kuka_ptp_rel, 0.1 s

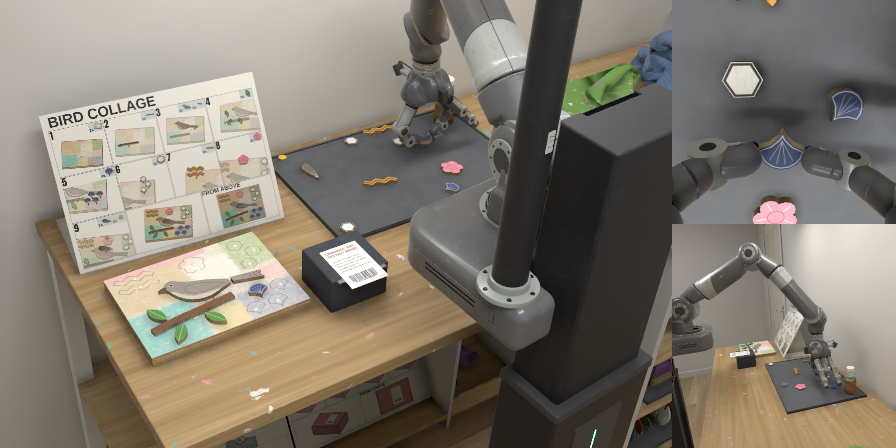R joints 11 52 -19 91 6 43 44, 604 -276 42, 0 -10 -100, -2 -100 10, 28, tips 0 -29 158, 30 116 164, 0 23 160, -30 116 164. Torso joints 849. Base. Camera -720 960 1136, 64 -48 -60, -58 -81 3

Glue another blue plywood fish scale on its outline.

PTP_REL {A1 -0.08, A2 -2.91, A3 0.87, A4 2.60, A5 -1.31, A6 -0.65, A7 -3.27}
GRIP(13.0)
SET_ring({ring_x 0.0, ring_y 1.5, ring_z -1.5})
